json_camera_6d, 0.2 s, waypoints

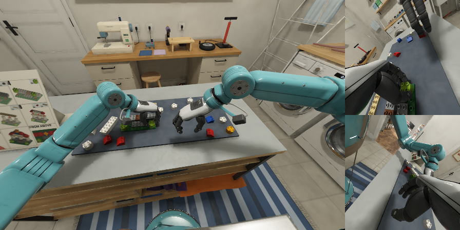R 60 54 433, 0 68 73, -100 -4 4, 42, tips 15 18 124, 24 75 125, 7 75 125. L -95 34 534, 2 70 72, -79 45 -42, 24, tips 16 -25 124, 25 -63 125, 6 -65 125. Base. Head -7 47. Camera 1316, 0 -68 -73
{"right": {"position": [0.060, 0.054, 0.433], "rotation": [-0.059, 0.733, -0.677, -0.998, -0.042, 0.041], "gripper": 0.042, "thumb": [0.015, 0.018, 0.124], "index": [0.024, 0.075, 0.125], "middle": [0.007, 0.075, 0.125]}, "left": {"position": [-0.095, 0.034, 0.534], "rotation": [0.615, 0.555, -0.559, -0.788, 0.454, -0.416], "gripper": 0.024, "thumb": [0.016, -0.025, 0.124], "index": [0.025, -0.063, 0.125], "middle": [0.006, -0.065, 0.125]}, "base": [0.000, 0.000, 0.000], "head": [-0.120, 0.822]}

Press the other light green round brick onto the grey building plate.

{"right": {"position": [0.060, 0.054, 0.433], "rotation": [-0.059, 0.733, -0.677, -0.998, -0.042, 0.041], "gripper": 0.042, "thumb": [0.015, 0.018, 0.124], "index": [0.024, 0.075, 0.125], "middle": [0.007, 0.075, 0.125]}, "left": {"position": [-0.095, 0.035, 0.536], "rotation": [0.614, 0.555, -0.560, -0.789, 0.453, -0.416], "gripper": 0.009, "thumb": [0.019, -0.050, 0.116], "index": [0.021, -0.045, 0.118], "middle": [0.006, -0.056, 0.122]}, "base": [0.000, 0.000, 0.000], "head": [-0.117, 0.822]}
